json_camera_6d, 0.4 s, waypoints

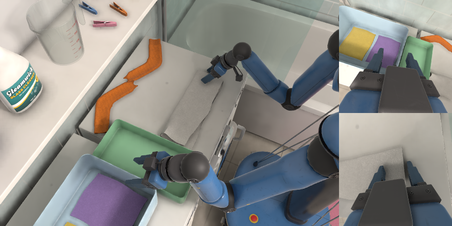R 175 -171 1431, -52 33 79, 44 -69 58, 61. L -103 176 938, -75 18 63, 27 -80 54, 63. Base. Camera 1995, 0 -53 -85
{"right": {"position": [0.175, -0.171, 1.431], "rotation": [-0.734, -0.646, -0.208, 0.442, -0.688, 0.576], "gripper": 0.061}, "left": {"position": [-0.103, 0.176, 0.938], "rotation": [-0.601, -0.576, -0.554, 0.268, -0.798, 0.539], "gripper": 0.063}, "base": [0.000, 0.000, 0.000]}

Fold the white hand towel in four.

{"right": {"position": [0.167, -0.159, 1.426], "rotation": [-0.736, -0.644, -0.208, 0.436, -0.686, 0.582], "gripper": 0.023}, "left": {"position": [-0.103, 0.177, 0.938], "rotation": [-0.602, -0.576, -0.554, 0.268, -0.799, 0.539], "gripper": 0.063}, "base": [0.000, 0.000, 0.001]}
